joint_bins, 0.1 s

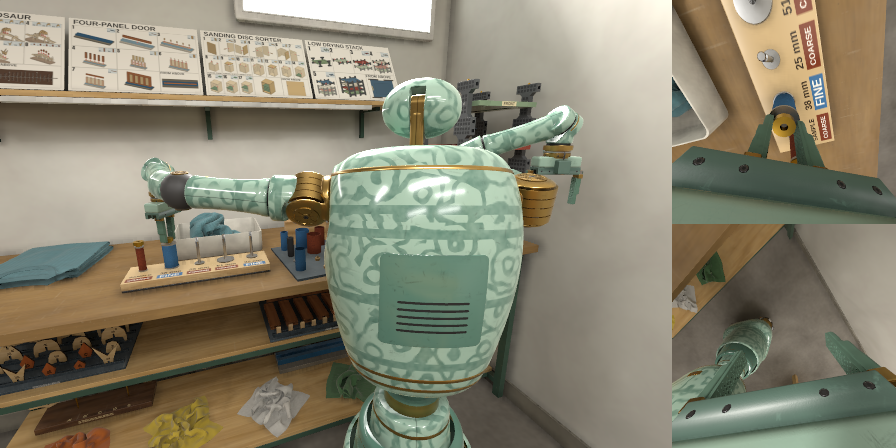R joints 111 -20 63 124 10 140 15, 318 -419 267, 0 0 -100, 0 -100 0, 110. L joints 49 93 -34 56 -128 116 -169, 326 746 137, 0 0 -100, -100 8 0, 29. Torso joints 250. Base. Camera -638 124 445, 96 7 -26, 7 -100 -1

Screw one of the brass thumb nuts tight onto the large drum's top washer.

128 128 128 128 128 128 128 255 128 129 126 129 131 127 128 92 128 128 128 128
